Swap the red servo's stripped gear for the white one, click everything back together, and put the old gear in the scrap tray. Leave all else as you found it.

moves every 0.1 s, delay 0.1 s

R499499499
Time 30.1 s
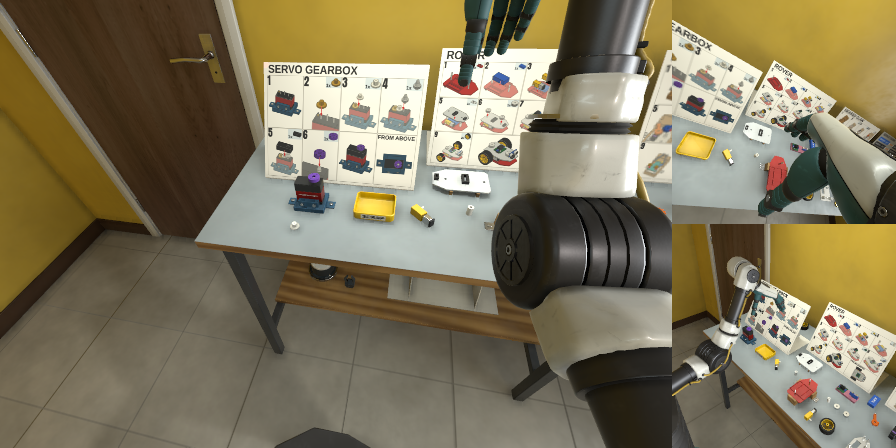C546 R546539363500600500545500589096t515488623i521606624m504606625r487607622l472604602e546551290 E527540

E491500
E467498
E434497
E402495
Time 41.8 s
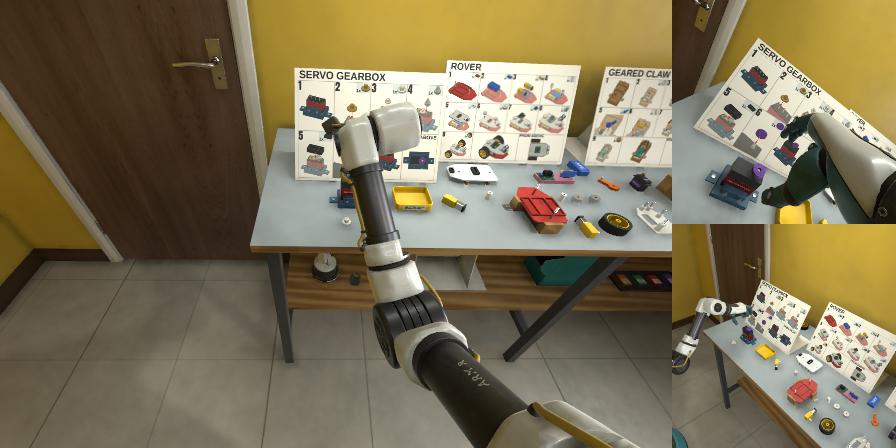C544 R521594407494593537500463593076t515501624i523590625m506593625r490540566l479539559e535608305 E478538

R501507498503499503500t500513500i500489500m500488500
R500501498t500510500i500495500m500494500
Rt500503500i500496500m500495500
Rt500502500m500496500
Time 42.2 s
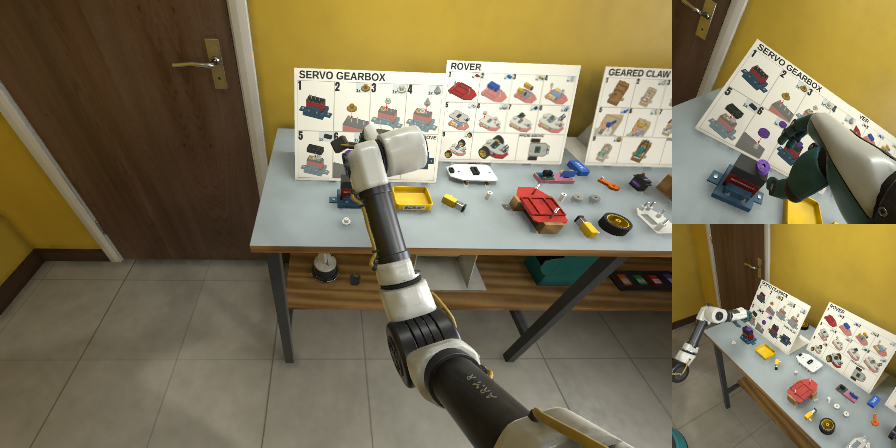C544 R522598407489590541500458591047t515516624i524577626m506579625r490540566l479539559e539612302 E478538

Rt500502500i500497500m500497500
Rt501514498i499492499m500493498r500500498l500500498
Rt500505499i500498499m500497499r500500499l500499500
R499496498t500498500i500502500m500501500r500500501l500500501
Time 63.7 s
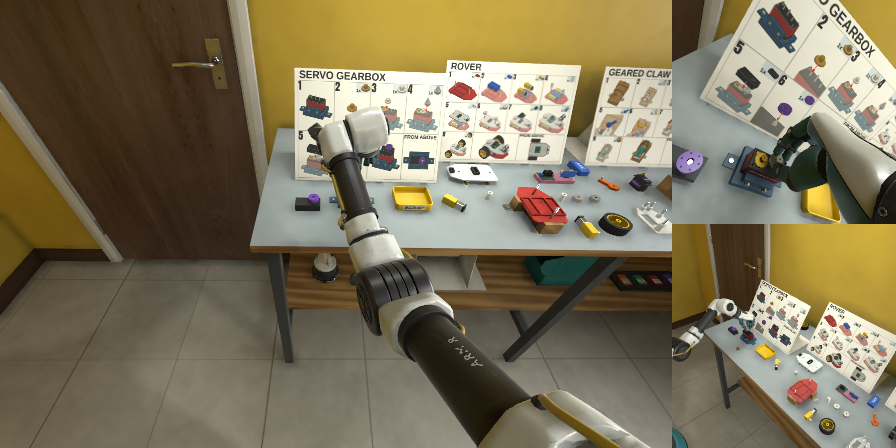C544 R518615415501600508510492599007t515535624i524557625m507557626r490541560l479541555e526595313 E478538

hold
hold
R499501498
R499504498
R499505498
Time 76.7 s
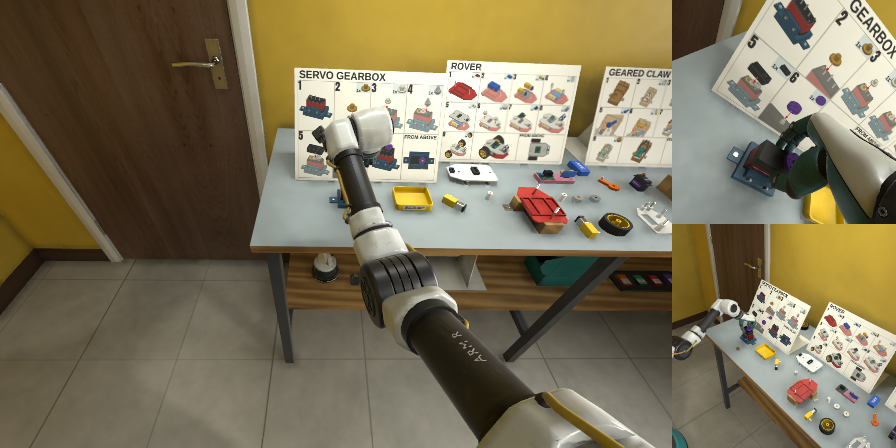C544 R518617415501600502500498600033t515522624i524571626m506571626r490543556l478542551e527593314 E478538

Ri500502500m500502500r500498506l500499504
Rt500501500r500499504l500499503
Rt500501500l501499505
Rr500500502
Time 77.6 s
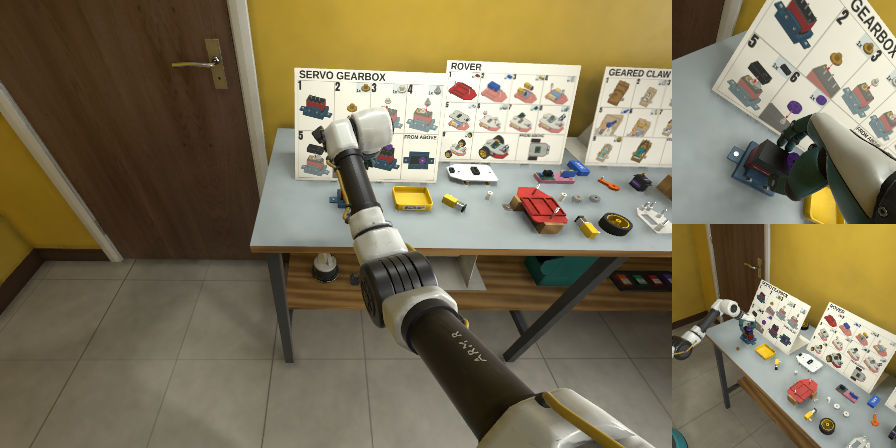C544 R518617415501600501500499600040t515519624i524574626m506574626r490540564l479539559e527593314 E478538

R501473494501500500500t500511500i500494500m500489500
R506476486502500500500
R510484478505499501500t500505500i500494500m500494500
R512490473511499503500t500503500i500494500m500497500
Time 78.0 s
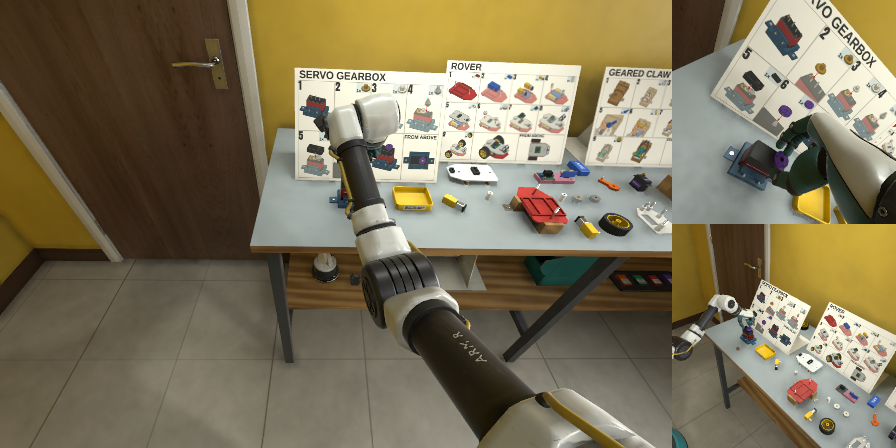C544 R519608412500600504500496600024t515528624i524569626m506565626r490540566l479539560e528593314 E478538

R514495469514499504500t501509498i499494499m500494498r500500499l500500499
R516499464515499504500t500504499i499497499m500496499r499500500l501500500
R516502464515499504500t500499500i500499500m500501500r500500501
R514508467515499504500r500500501l500500501
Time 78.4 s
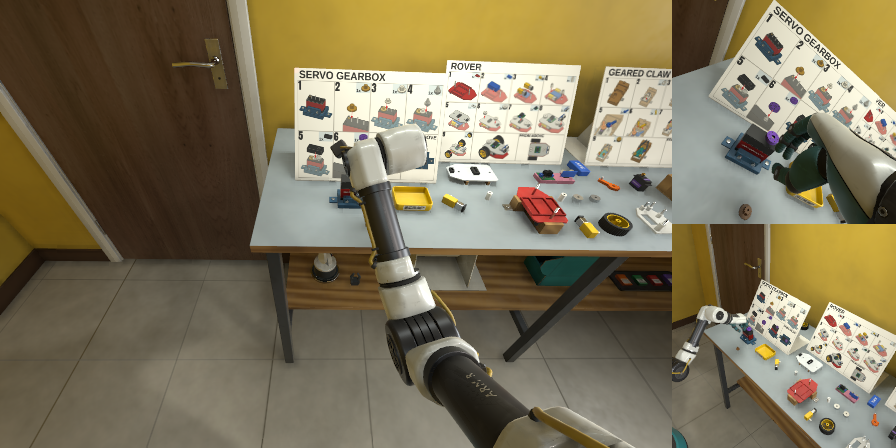C544 R526607399495597525499475597013t516533623i523563625m506560625r490540566l479539559e539611302 E478538

R511515472513499504500
R509523477507499502500
R506526485502499501500
R503525492
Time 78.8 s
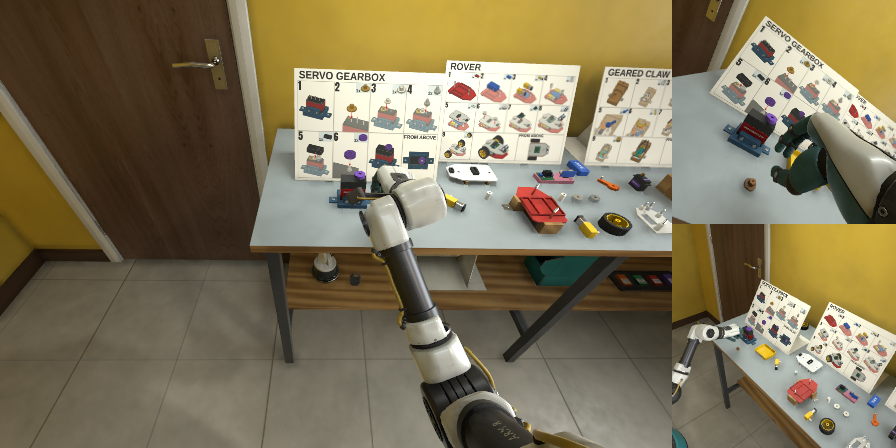C544 R530615389491591539499460592018t515530624i524563625m506563625r490540566l478539560e552624285 E478538

R501519496500500500500
R500509498
hold
hold
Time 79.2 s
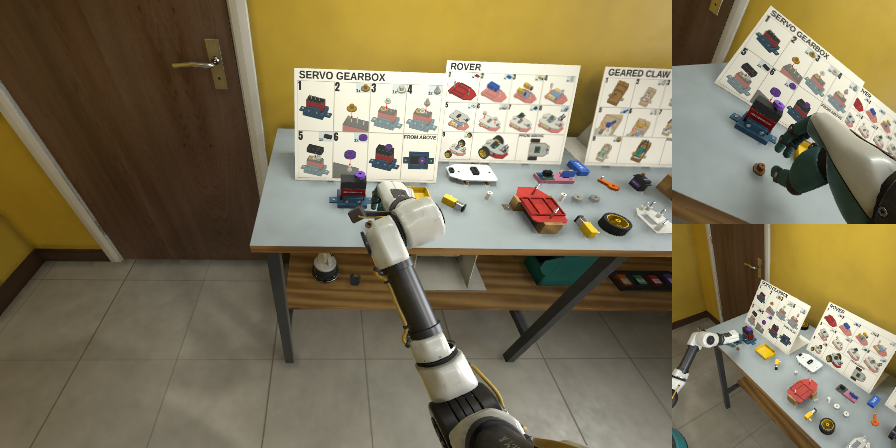C544 R531622388490591539499460592018t515530624i524563625m506563625r490540566l478539560e555627279 E478538

R497501502494500498500
R495504504489500496500
R494504505487500496500
R495505504486501496500
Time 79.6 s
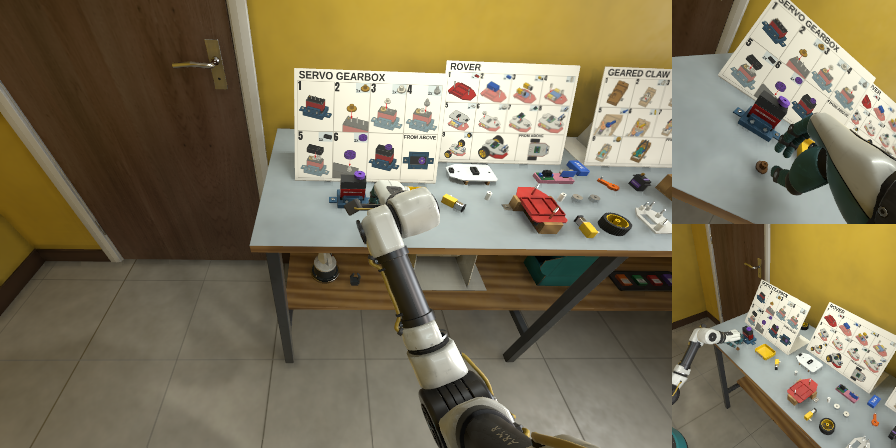C544 R530624389494595529498470595018t515530624i524563625m506563625r490540566l478539560e552625283 E478538

R496503503487501495500
R496503503488500496500
R496506502493500498500
R497510501498500499500
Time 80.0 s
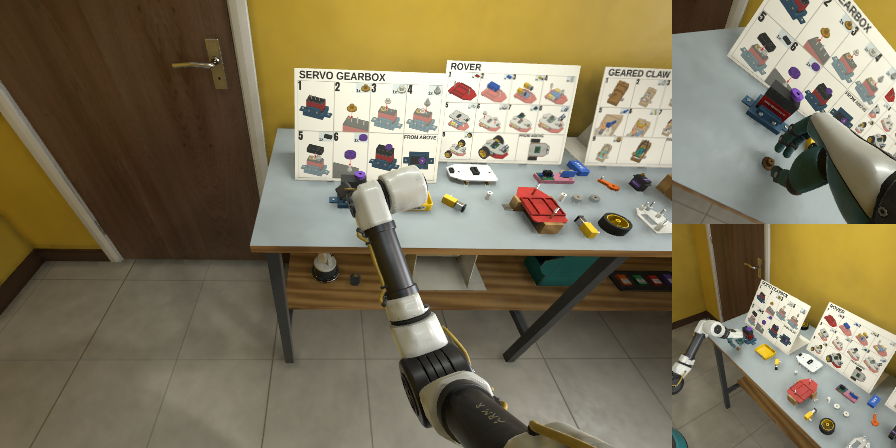C544 R529626390499599511497489599018t515530624i524563625m506563625r490540566l478539560e544620292 E478538

R498512500
R499511499
R499506499
hold
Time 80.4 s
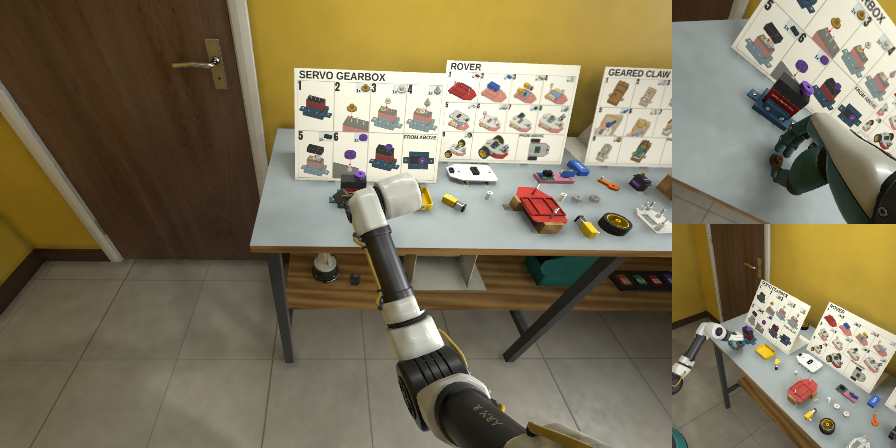C544 R528632390500599510497490599018t515530624i524563625m506563625r490540566l478539560e543621291 E478538

hold
Rt500504500i500495500m500495500
hold
Rt500504500i500494500m500495500
Rt500504500i500494500m500495500
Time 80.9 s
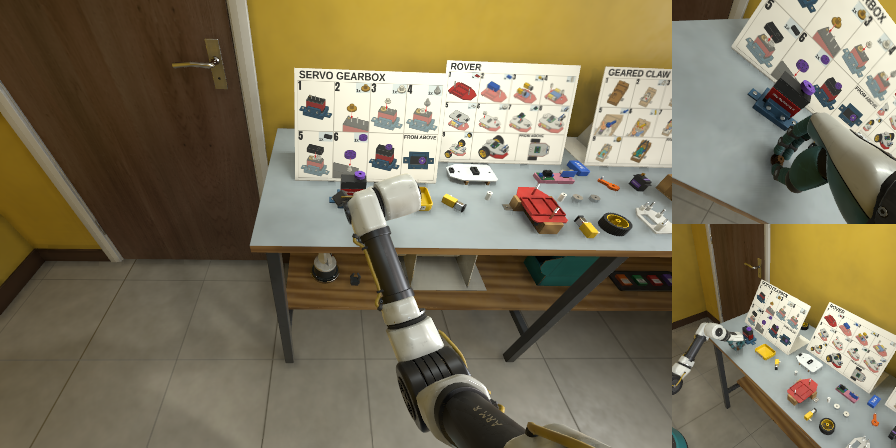C544 R528632391500599511497489599011t515533624i524559626m506559625r490540566l478539560e543621291 E478538

Ri500494500m500495500
Rt500504500i500494499m500500499
Rt500504499i499498499m500498498r500500499l500500499
Rt500505498m500497498r500500497l501500497
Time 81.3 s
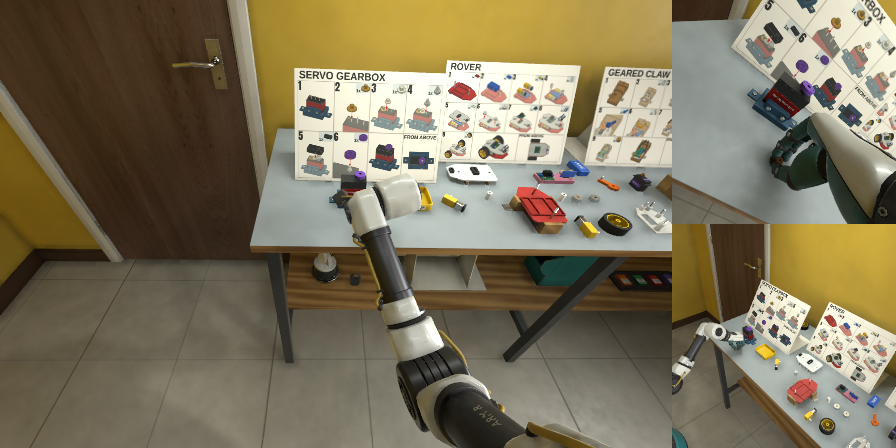C544 R528632391500599511497489599006t515534625i524554626m506557626r490540566l478539560e543621291 E478538

hold
R500494499t500504499r500500497l501500497
R500488500r500501498l500501498
R504481503
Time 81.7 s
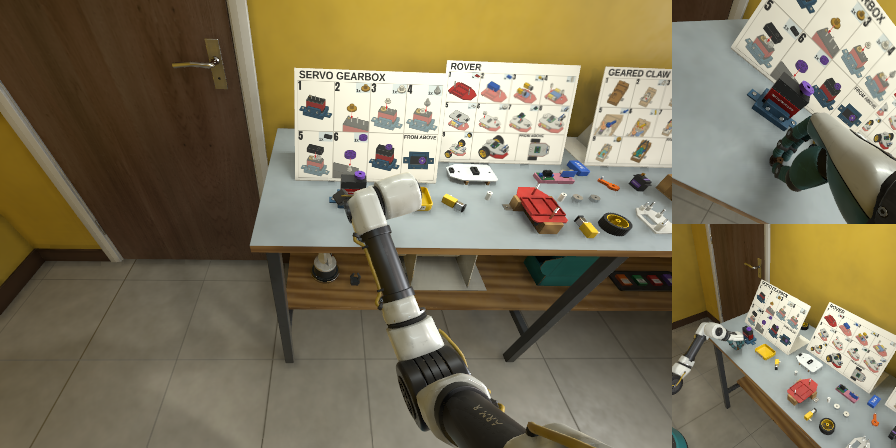C544 R528631391500599511497489599007t515535624i524555626m507557626r490540563l479539557e543621291 E478538

R510479508
R519481515504500501500t501504499i500496499r500500499l500500499
R528486521507500502500
R532492525509500502500
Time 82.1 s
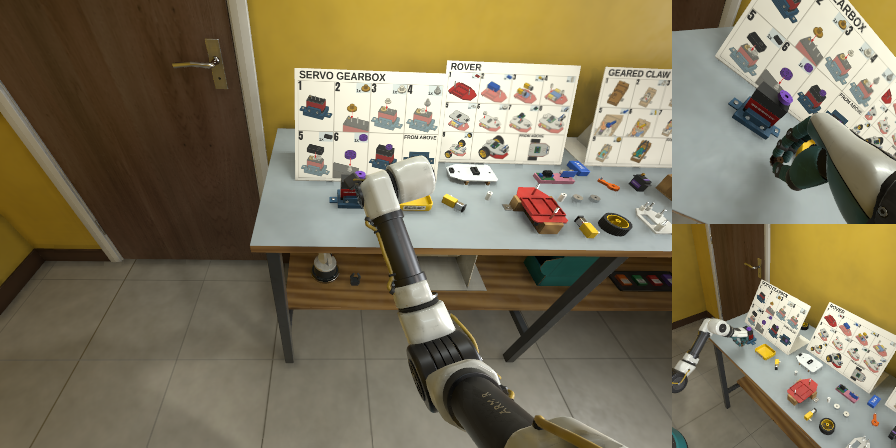C544 R534623396499599514497485599004t515535624i524555626m507555625r490541561l479540555e547617296 E478538

R534495527509500502500
R533497526509500501500
R532497525509500501500
R527498522507500502500
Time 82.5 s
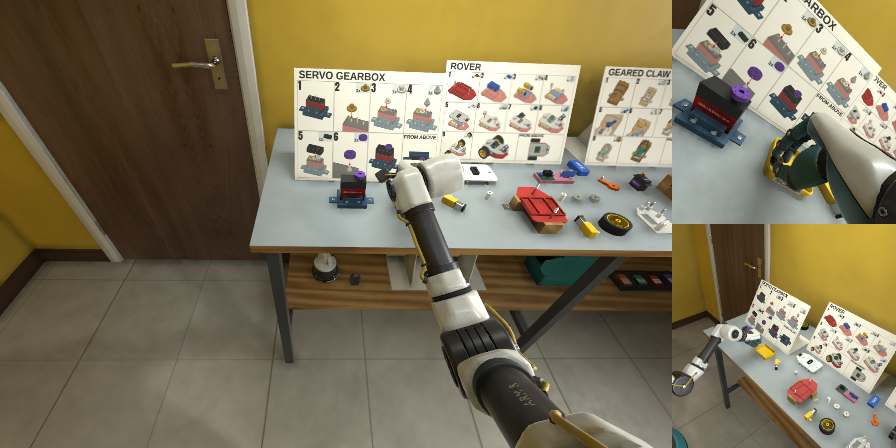C544 R549622409497596526498473596004t515536624i524554626m507555624r490541561l479540555e560613298 E478538

R523498518506500501500
R517498513505500501500
R511498508504500501500t502504499
R506497504
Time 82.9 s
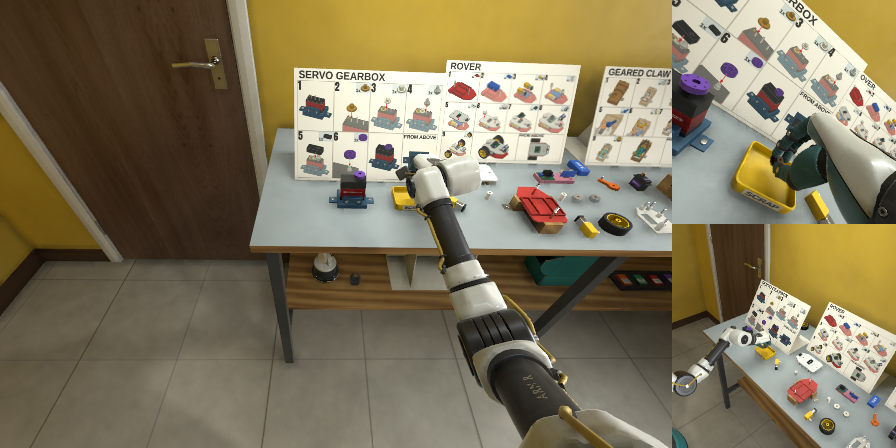C544 R558622416494594534498466594004t515536624i524554626m507555624r490541561l478540555e565609301 E478538

hold
hold
hold
hold
R499508499
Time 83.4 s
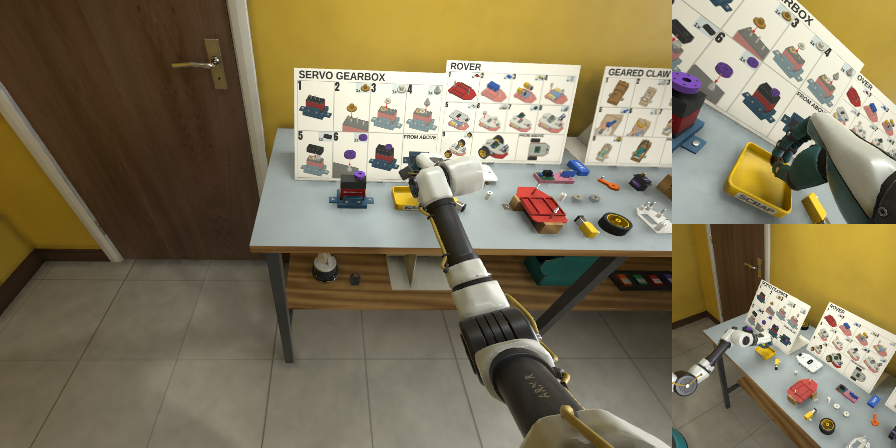C544 R559622417494594535498465594004t515536624i524554626m507555624r490541561l479540555e566608301 E478538

R498517498
R498520498
R499516499t501503499i499498499m500499500
R500509499t500501500i500499500
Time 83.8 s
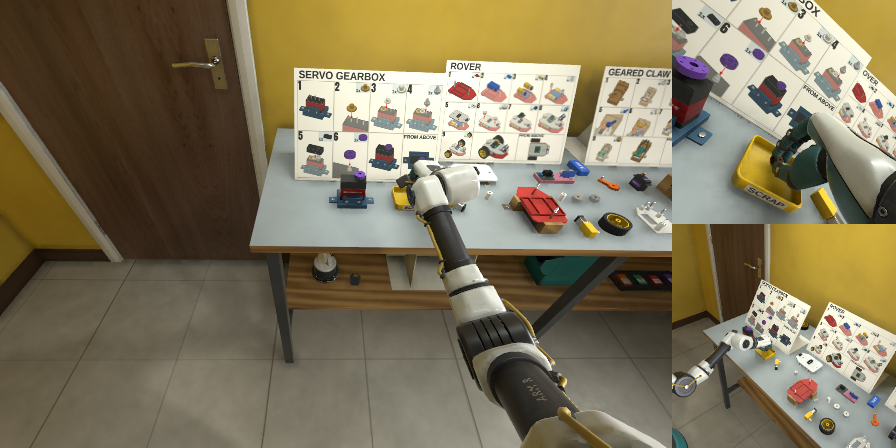C544 R558628417494594535498465594004t515536624i524554626m507555624r490541561l479540555e565610300 E478538

Rt500499500i500501500m500501500
Rt500497500i500503500m500504500
Rt500495500i500505500m500506500
hold
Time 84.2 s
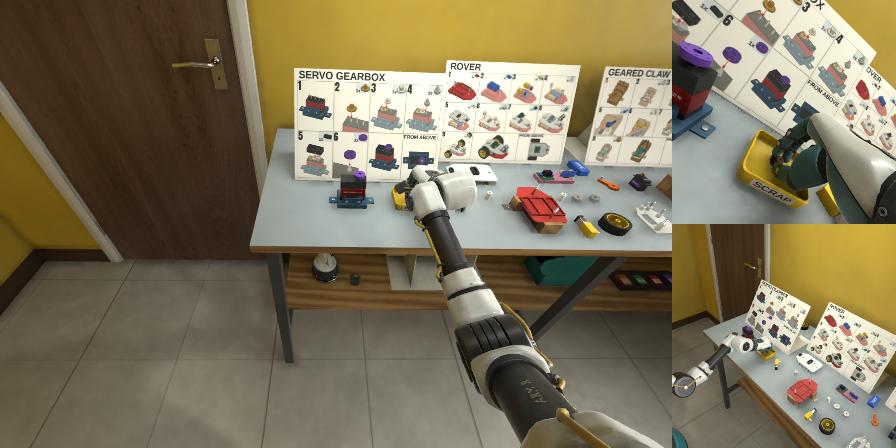C544 R558631418494593535498465594007t515534624i525556626m507556624r490541561l478540555e565611299 E478538

Ri500502500m500502500
Rt500496500
hold
Rt500496501
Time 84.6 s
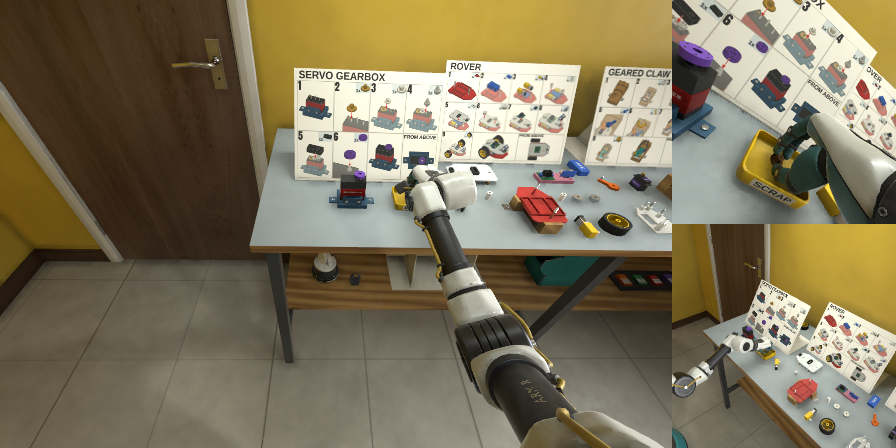C544 R558631417494594535498465594013t515532624i525560626m507560625r490541561l479540555e565611299 E478538

hold
hold
R499488498t500496501
R500476498t500490501i500509500m500506501r500500501l500500501
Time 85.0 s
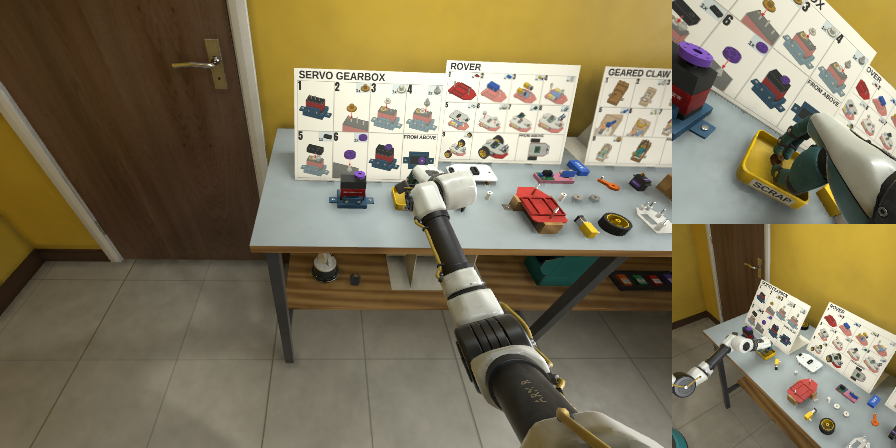C544 R558631418494594535498465594014t515531624i524560626m507560625r490541561l478540555e565611299 E478538

R502466496t500485500i500518500m500516501r500500502l500500502
R504462492t500490499l500499503
R507462487503500500500r500500502
R510464484506500500500t500499500m500503500r500500502l500500502
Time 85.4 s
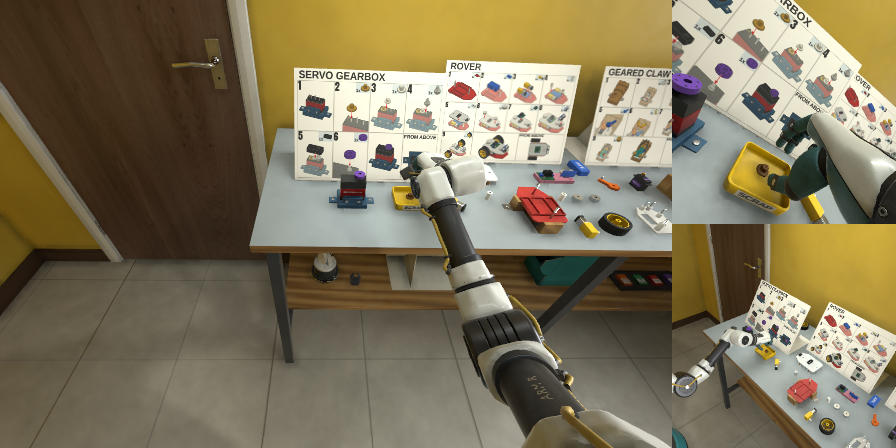C544 R559619416494593535498465594042t515517625i525575626m507573626r490541563l478539557e568608300 E478538

R509472484505500500500i499500499r500500502l501500502
R506479487504500500500r500500502
R502489493
R500495498
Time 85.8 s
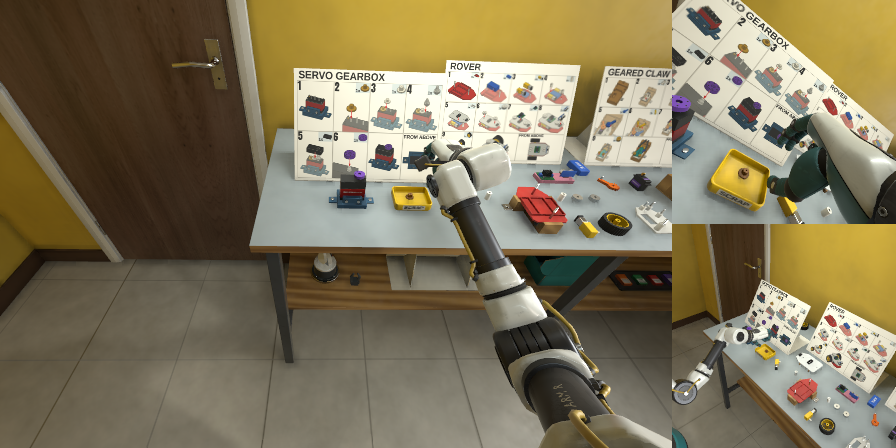C544 R563607410494591542499458591045t515516624i524577625m507576626r490540565l479539559e578607296 E478538

hold
hold
R500498498
hold
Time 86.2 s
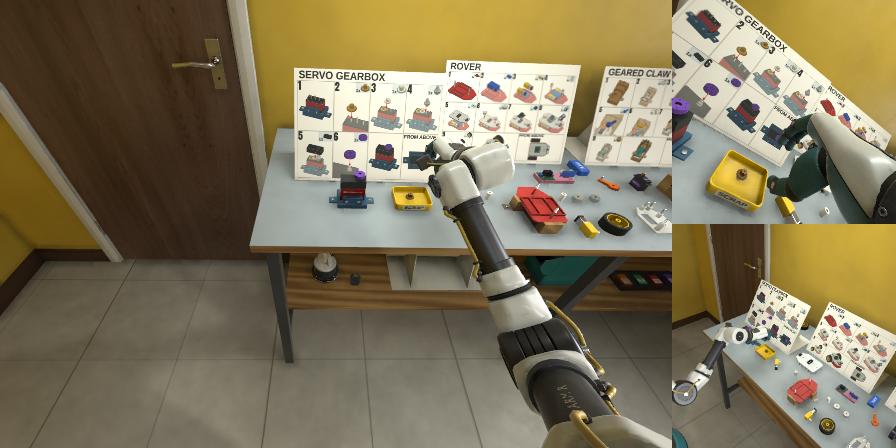C544 R563606410494590542499458591045t515516625i524577625m507576626r490540566l479539560e579607296 E478538

hold
hold
hold
hold
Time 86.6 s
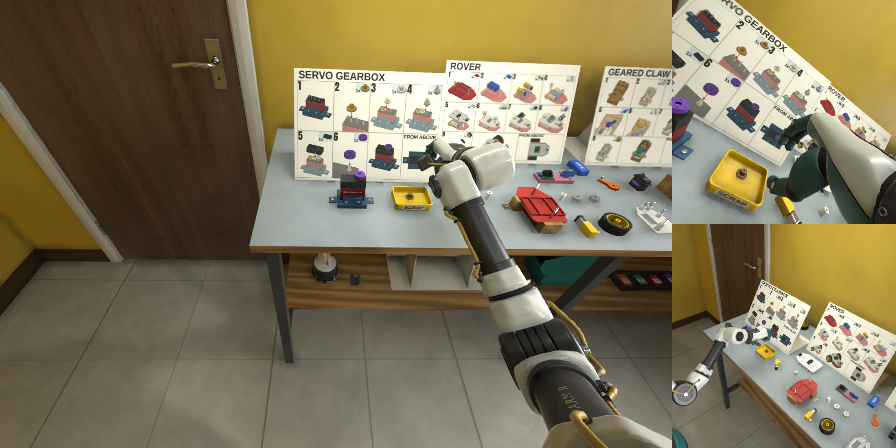C544 R563606410494590542498458591045t515516625i524577625m507576626r490540566l479539560e579607295 E478538

hold
hold
hold
hold
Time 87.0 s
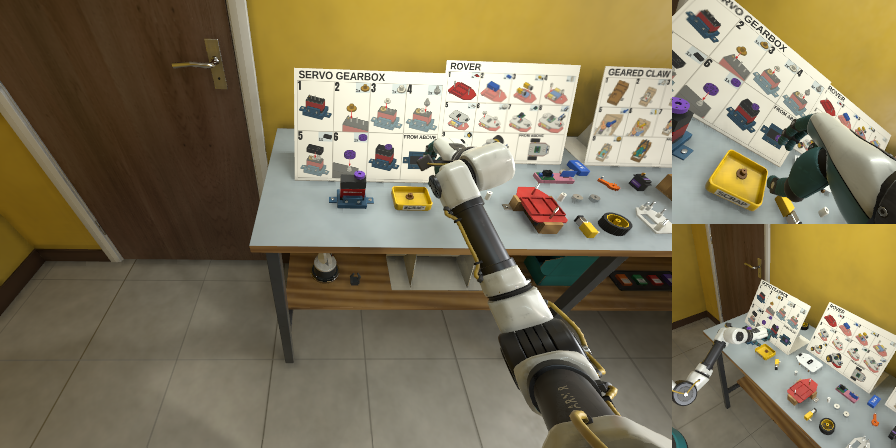C544 R563606410494590542498458591045t515516625i524577625m507576626r490540566l479539560e579607295 E478538

done
